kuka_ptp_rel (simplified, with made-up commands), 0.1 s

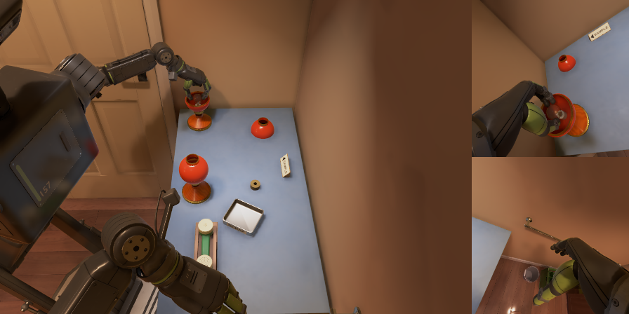R joints 77 41 -58 114 -125 99 -120, 498 -154 389, 0 0 -100, 100 0 0, 96, tips 15 -12 123, 21 106 124, 4 106 125, -13 107 122, -28 104 102. L joints -45 31 65 99 62 -62 -15, 155 654 143, -1 0 -100, -86 -51 1, 32, tips 15 -24 124, 24 -70 125, 6 -71 125, -9 -40 58, -22 -40 53. Torso joints 437. Base. Camera 609 -373 1054, -18 63 -75, 96 29 1

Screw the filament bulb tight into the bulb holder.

L: PTP_REL {A1 2.26, A2 -1.58, A3 -1.05, A4 3.33, A5 -9.86, A6 -2.49, A7 12.40}
L: GRIP(43.1)
L: SET_thumb({thumb_x 0.0, thumb_y 1.4, thumb_z 0.1})
L: SET_index({index_x -0.1, index_y -1.1, index_z 0.0})
L: SET_ring({ring_x 0.0, ring_y 0.0, ring_z 1.6})
L: SET_little({little_x -0.2, little_y 0.4, little_z 2.8})
